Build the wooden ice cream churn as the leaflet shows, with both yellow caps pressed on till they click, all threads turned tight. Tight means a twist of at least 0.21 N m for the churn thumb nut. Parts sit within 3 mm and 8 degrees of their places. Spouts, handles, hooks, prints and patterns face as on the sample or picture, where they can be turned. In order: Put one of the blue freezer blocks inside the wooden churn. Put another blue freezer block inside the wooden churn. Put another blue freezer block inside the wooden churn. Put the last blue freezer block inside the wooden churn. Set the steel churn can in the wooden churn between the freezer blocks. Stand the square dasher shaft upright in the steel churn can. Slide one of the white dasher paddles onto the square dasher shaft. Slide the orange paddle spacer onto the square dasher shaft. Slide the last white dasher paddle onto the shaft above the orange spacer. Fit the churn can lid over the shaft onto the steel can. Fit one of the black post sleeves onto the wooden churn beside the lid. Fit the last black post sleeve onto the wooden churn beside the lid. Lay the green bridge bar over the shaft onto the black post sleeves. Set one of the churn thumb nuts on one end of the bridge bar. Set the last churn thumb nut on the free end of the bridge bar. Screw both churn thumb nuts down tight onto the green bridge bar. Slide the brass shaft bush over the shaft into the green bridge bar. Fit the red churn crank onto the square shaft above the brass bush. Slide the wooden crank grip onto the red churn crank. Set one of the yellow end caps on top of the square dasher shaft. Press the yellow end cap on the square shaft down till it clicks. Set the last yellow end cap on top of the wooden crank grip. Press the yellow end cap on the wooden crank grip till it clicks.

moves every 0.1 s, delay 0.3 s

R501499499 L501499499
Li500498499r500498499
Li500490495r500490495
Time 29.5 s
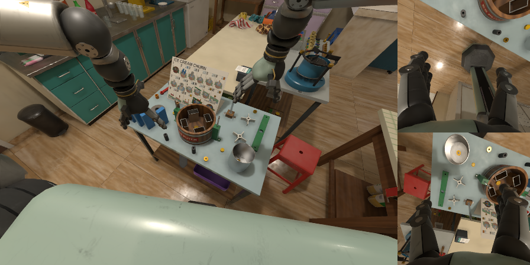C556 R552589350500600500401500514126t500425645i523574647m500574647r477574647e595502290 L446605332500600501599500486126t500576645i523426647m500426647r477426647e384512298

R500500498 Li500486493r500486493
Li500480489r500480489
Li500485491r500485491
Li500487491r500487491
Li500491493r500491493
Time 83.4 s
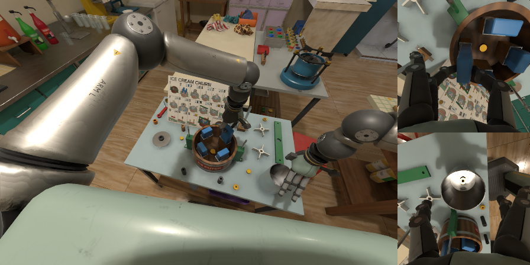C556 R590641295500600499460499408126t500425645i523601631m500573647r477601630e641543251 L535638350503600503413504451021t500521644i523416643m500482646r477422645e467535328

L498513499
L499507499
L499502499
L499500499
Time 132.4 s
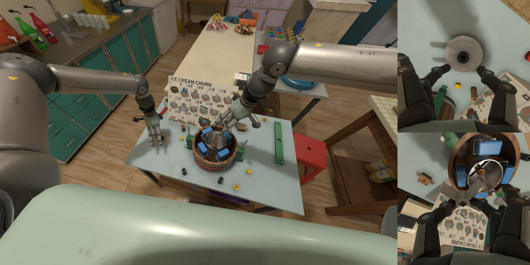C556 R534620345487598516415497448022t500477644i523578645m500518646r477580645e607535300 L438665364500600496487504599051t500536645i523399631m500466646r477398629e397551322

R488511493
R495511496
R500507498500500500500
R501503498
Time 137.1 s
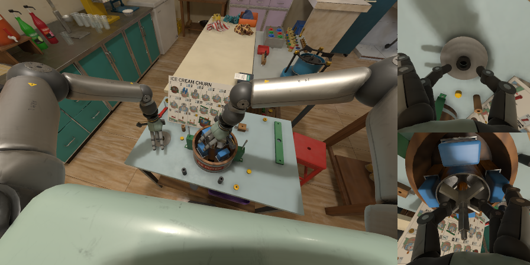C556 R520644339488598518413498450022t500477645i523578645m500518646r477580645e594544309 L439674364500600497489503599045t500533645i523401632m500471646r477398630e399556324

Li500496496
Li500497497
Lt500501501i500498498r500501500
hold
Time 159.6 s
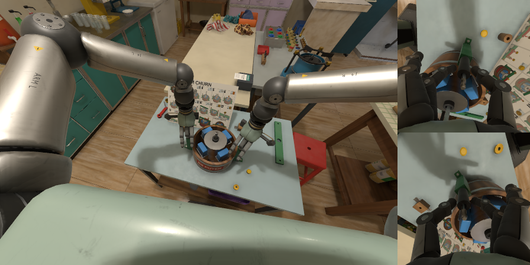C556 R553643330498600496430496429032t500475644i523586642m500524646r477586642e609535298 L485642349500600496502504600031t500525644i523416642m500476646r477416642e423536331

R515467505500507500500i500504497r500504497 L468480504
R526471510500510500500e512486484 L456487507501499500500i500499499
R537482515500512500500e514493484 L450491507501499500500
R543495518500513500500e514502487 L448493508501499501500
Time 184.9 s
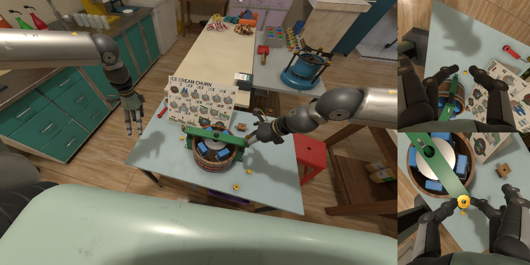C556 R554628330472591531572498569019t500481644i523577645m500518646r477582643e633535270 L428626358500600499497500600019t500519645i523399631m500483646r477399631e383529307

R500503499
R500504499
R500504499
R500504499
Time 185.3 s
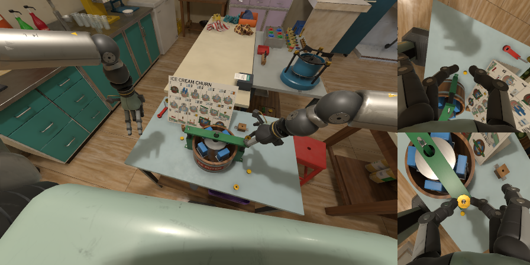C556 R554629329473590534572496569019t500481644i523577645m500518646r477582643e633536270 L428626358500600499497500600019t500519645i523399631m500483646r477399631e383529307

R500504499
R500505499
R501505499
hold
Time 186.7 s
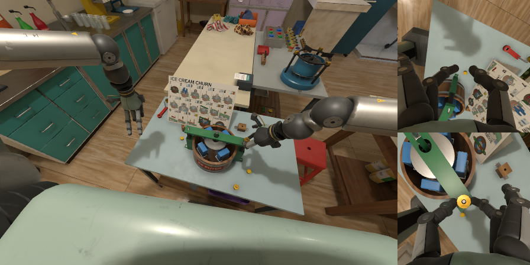C556 R554633329473590534572496569024t500479644i523577645m500520647r477583644e633538271 L428626358500600499497501600019t500519645i523399631m500483646r477399631e383529307

R500487499t500494501i500518490m500506500r500513491
R500481499r500512491
R500478498i500510492r500510493
R499480499i500506495e497487498
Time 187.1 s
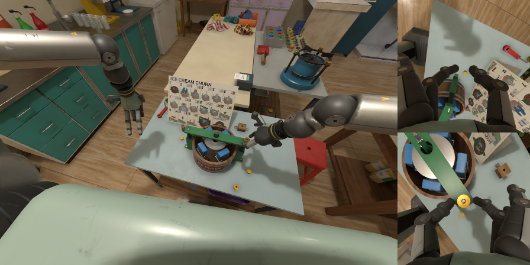C556 R554630329473590534572496569037t500472644i523588640m500527647r477590639e633537270 L428626358500600499497501600019t500519645i523399631m500483646r477399631e383529307

R500486499r500504497
R500493499
hold
Ri500501499
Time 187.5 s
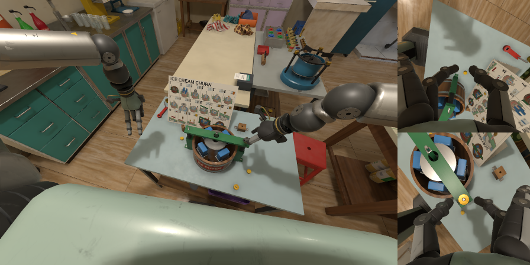C556 R554622329473590534572495569040t500470645i523599632m500528647r477601630e633533268 L428626358500600500497500600019t500519645i523399631m500483646r477399631e383529307

Ri500501499
hold
hold
Ri500502498
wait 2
B499503497
B497511488
B495522475
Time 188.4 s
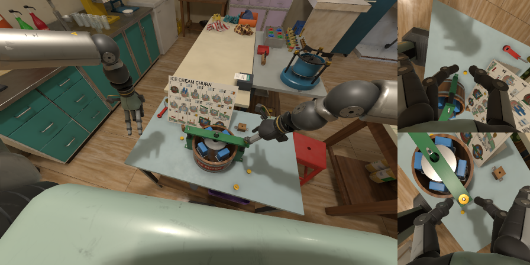C556 R554621329473590534572496569041t500470645i523601631m500528647r477603629e633532268 L428626358500600499497500600019t500519645i523399631m500483646r477399631e383529307

B493534461
B491545450
B490553442
B489558435
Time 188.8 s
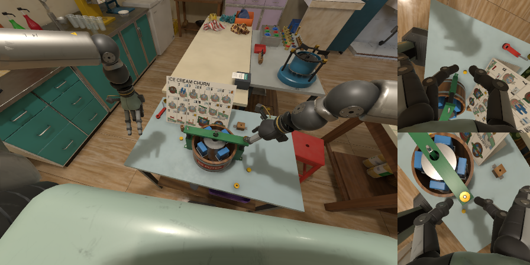C556 R553622329472590534572496569041t500470645i523601631m500528647r477603629e632532268 L428626358499600499497500600019t500519645i523399631m500483646r477399631e381529307

B489561431
B489563429
B489562431
B489558434
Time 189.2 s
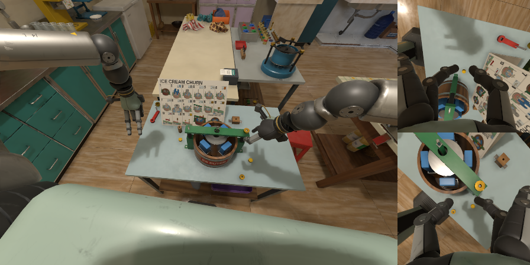C556 R553621329473590534572496569041t500470645i523601631m500528647r477603629e633532268 L428626358500600500497500600019t500519645i523399631m500483646r477399631e383529308

B490552441
B492544450
B493534461
B495523473
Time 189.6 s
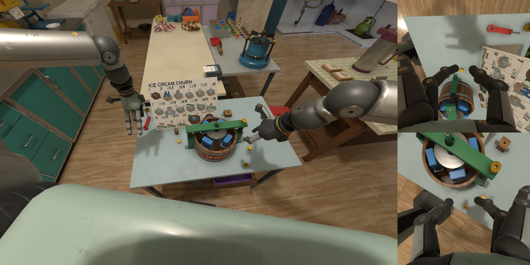C556 R554621329473590534572496569041t500470645i523601631m500528647r477603629e633532268 L428626358500600499497501600019t500519645i523399631m500483646r477399631e383529308

B498511487
hold
hold
hold
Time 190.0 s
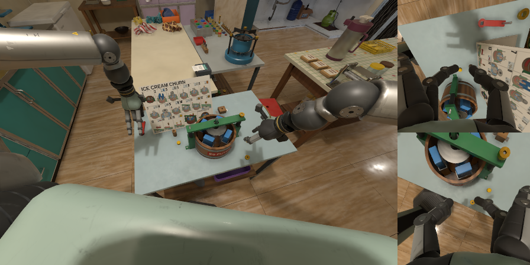C556 R554621329473590534572495569041t500470645i523601631m500528647r477603629e635532268 L429626358500600499497501600019t500519645i523399631m500483646r477399631e384529308

hold
hold
R502506499499500499500t500499500m500501500 L498500506m500499500
R507514501498501499500 L499500514
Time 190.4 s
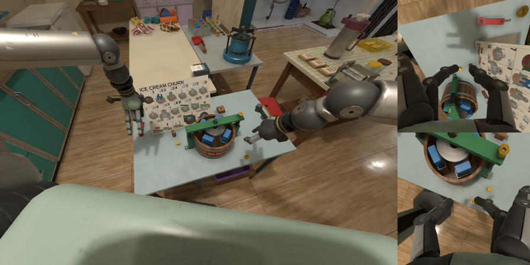C556 R553622329473590534572496569041t500470645i523601631m500528647r477603629e633532268 L428626358499600499497501600019t500519645i523399631m500483646r477399631e382529307

R511523502497502497500 L500500523
R515530503495502496500 L499500529
R517537503492503494500 L498500529501500499500
R518542503490505492500e482506531 L498500526
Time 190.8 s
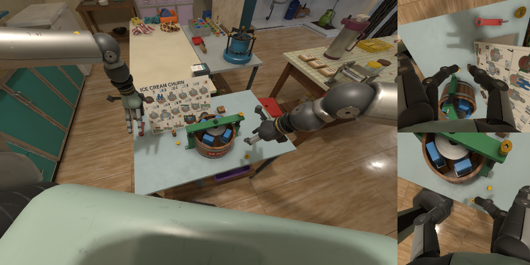C556 R555624329474591533572496569041t500470645i523601631m500529647r477603629e633533269 L428626361500600500497500600019t500519645i523399631m500482646r477399631e385529309

R516545503488505491500 L498499520
R514546503488505491500 L498499513
R511546502489505492500 L499499506
R508545501490504493500
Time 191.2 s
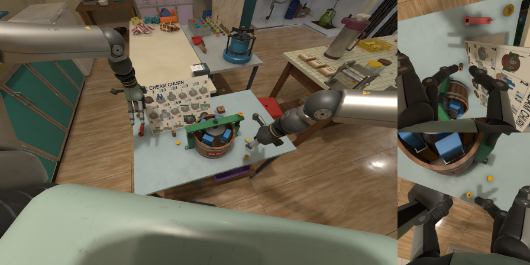C556 R562641331484596523576497565042t500469645i523601631m500529647r477603629e628536278 L427626374501600500497500600020t500519645i523399631m500482646r477399631e391529315

R504538500492503495500
R502531500495502496500
R501522499497501498500
R501514499
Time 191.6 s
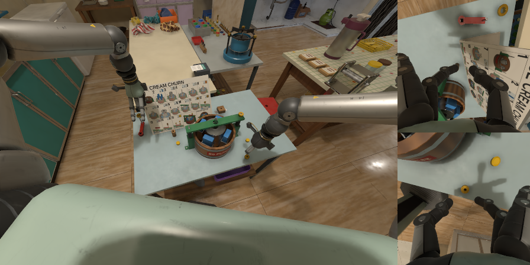C556 R567661332496600506580500560042t500469645i523601631m500529647r477603629e618544292 L427626378500600500497500600020t500519645i523399631m500482646r477399631e393529316

R501507499
hold
R500499499
hold
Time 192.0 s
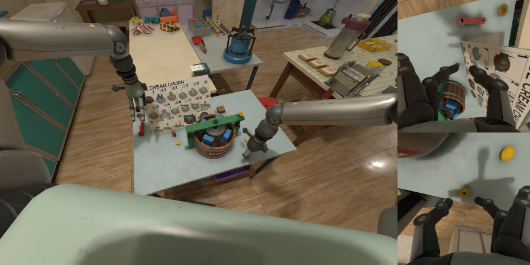C556 R568672332500600500581500559042t500469645i523601631m500529647r477603629e613551298 L427626378501600500497500600020t500519645i523399631m500482646r477399631e393529316

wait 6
R501499499
hold
hold
hold
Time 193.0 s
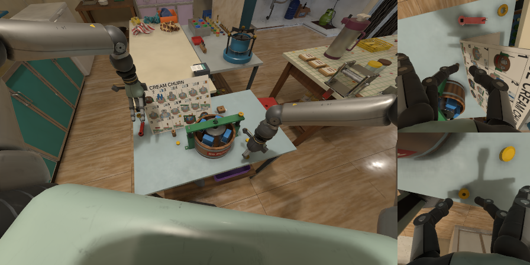C556 R568673332500600500581500559042t500469645i523601631m500529647r477603629e613551298 L427626378500600500497500600020t500519645i523399631m500482646r477399631e393529316

R501505499500502499500t500501500i500502498m500499500
R502512498500503499500t500505499i500501499m500493499r500499501
R502517498500502500500t500502500i500502498m500498500r500500499
R502517499t500505499i500502498m500494499r500499500
R501515498t500501500i500503497m500501500r500501499e493507505
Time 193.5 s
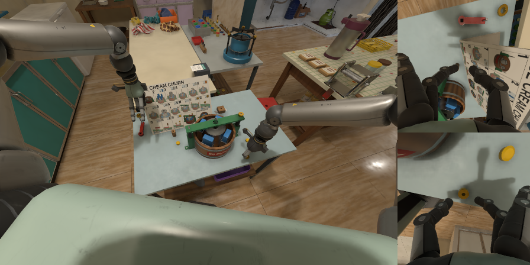C556 R568674332500600500582500558042t500469645i523601631m500529647r477603629e612552298 L427626378500600500497500600020t500519645i523399631m500482646r477399631e393529316

R500510499501501500500t500499500e494505505
R500505499t500499500r500503498e497505502 Le504500502
Rr500503497
Rr500502498
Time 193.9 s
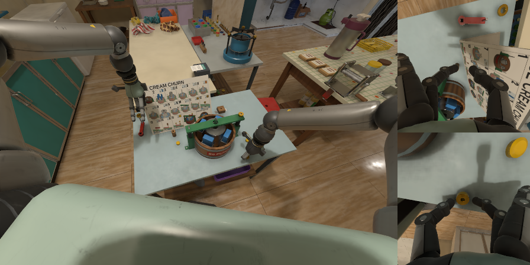C556 R569682332500600500583500556033t500473645i523600631m500524646r477599632e611557299 L427627378500600500497500600020t500519645i523399631m500482646r477399631e393530316

hold
Rt500501500i500502498m500499500
Rt500505500m500495500
R500500499t500508500m500492500
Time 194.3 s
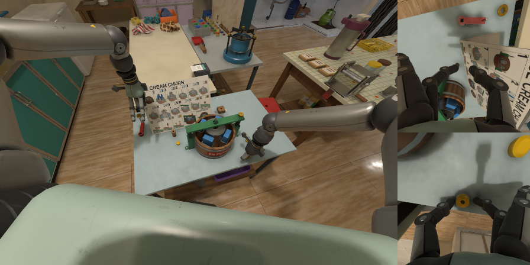C556 R569683332500600500583500555036t500472645i523600631m500526646r477602630e610557299 L427627378500600500497500600020t500519645i523399631m500482646r477399631e394529316

Ri500503497
Rt500506499i500502498m500492498r500498501
Rt500513495i500499500m500481492r500494505
Rt500520491i500497502m500470485r500494505
Rt500521490i500495504m500469484r500494505
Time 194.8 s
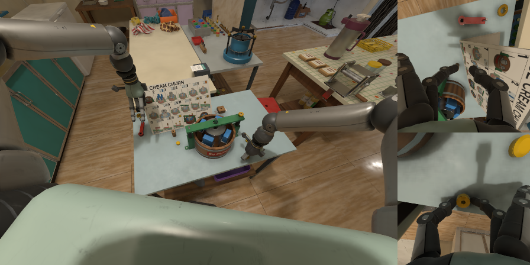C556 R569683332500600500583500555025t500478645i523599632m500520646r477602629e611557299 L427627378500600500497500600020t500519645i523399631m500482646r477399631e394529316

Rt500521491i500496503m500469485r500494505
R500496499i500497502r500493505
R500491499r500493504
R500483499i500499500r500493504
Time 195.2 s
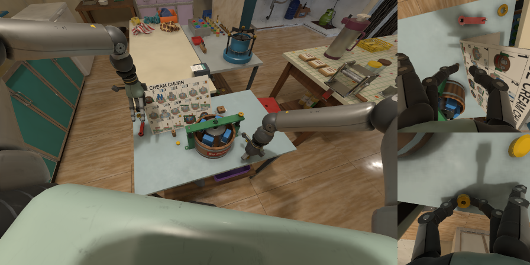C556 R569683332500600500583500555020t500480644i523593637m500518645r477596634e610557299 L427627378500600500497500600020t500519645i523399631m500482646r477399631e394529316

R500476499m500469484r500493504
R499468499r500493504e508488493
R497461499r500493504e510487491
R494456500
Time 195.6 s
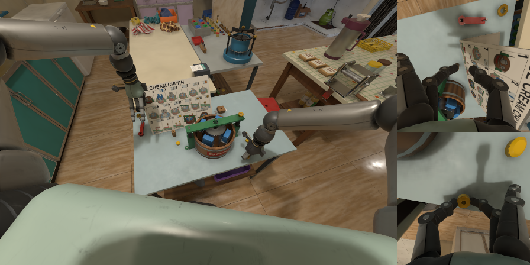C556 R569679331500600500583500555020t500480644i523587641m500518645r477588640e612555299 L427627378500600500497500600020t500519645i523399631m500482646r477399631e393529316

R489454502r500496502
R481457503499501500500
R473458505
R467462506
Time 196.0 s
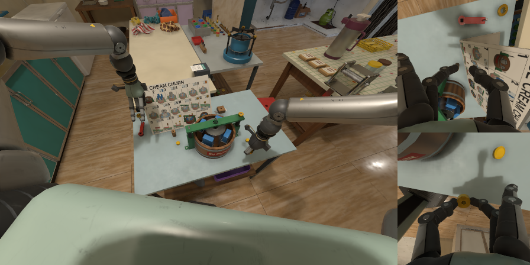C556 R567663332500600501583499556020t500480644i523584643m500518645r477581644e615548295 L426626378501600500497500600020t500519645i523399631m500482646r477399631e393529316

R464467507
R461471507e469480517
R458473508e465480517
R456476508e464486517
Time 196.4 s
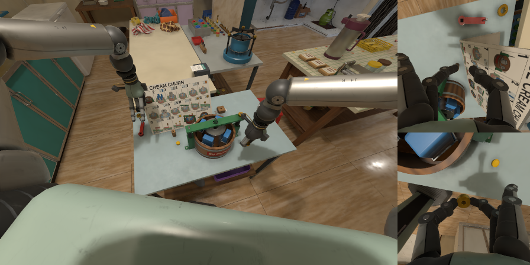C556 R557645334500600500584499555020t500480644i523584643m500518645r477579645e611538298 L427627378500600500497500600020t500519645i523399631m500482646r477399631e394529316

R456479508500501500500e463490516
R456480509
R456481508
R455481508500500501500
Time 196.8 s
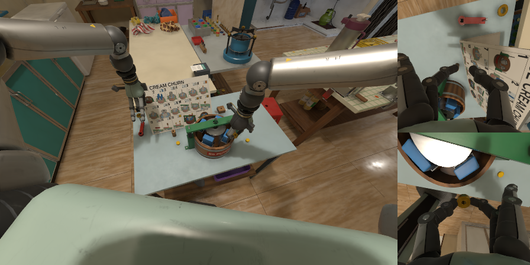C556 R539633338501600500584499555020t500480644i523584643m500518645r477579645e597530305 L427627378500600500497500600020t500519645i523399631m500482646r477399631e394529316

R456481508
R455482508
R455484508e454491504
R457489509e453493502
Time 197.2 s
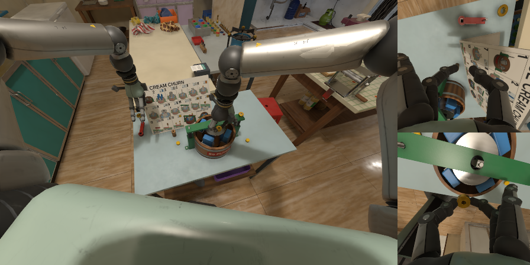C556 R519625342501600500584499554019t500480644i523584643m500518645r477579645e580527310 L427627378501600500497500600020t500519645i523399631m500482646r477399631e394529316

R458494509
R465505506
R473513504501501501500
R485517503
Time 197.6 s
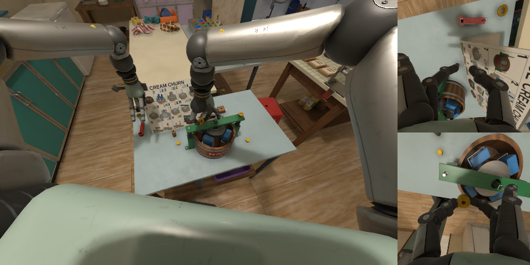C556 R499619346501600499584500554019t500480644i523584643m500518645r477579645e561523312 L427627378501600500497500600020t500519645i523399631m500482646r477399631e394529316

R494517501501500500500
R499513499
R500507499
R500503498
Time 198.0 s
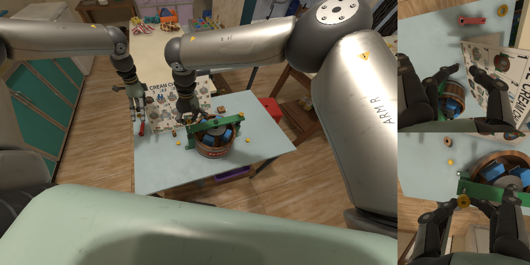C556 R487624349500600500585500553019t500480644i523584643m500518645r477578645e548528313 L427627378501600500497500600020t500519645i523399631m500482646r477399631e394529316

hold
hold
hold
hold
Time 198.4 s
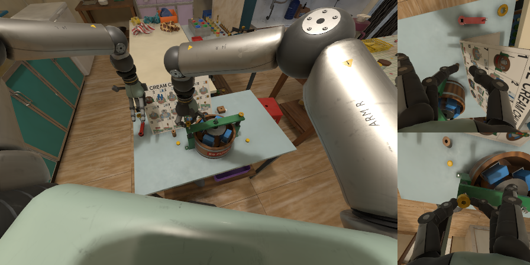C556 R486628349501600500585499553019t500480644i523584643m500518645r477578645e546530313 L427627377501600500497500600020t500519645i523399631m500482646r477399631e394529316

hold
R502499499
hold
hold
R501498498
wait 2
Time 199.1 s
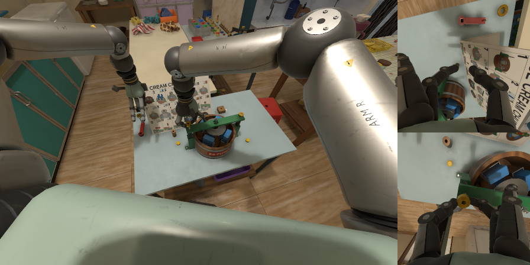C556 R486628349501600500585499553019t500480644i523584643m500518645r477578645e547530313 L427627377501600500497500600020t500519645i523399631m500482646r477399631e394529316

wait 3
R503500499
R504500500500500499500
R503501500
R501502499
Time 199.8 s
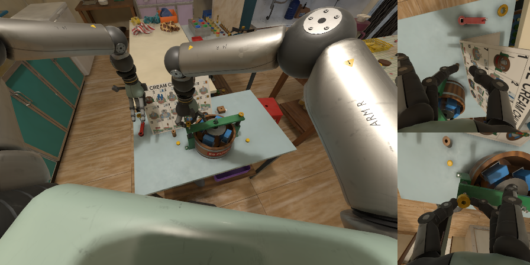C556 R486628349501600500585499553019t500480644i523584643m500518645r477578645e547530313 L427627377501600500497500600020t500519645i523399631m500482646r477399631e394529316

R501503498
R501503498501500500500
R501504498
R501504499
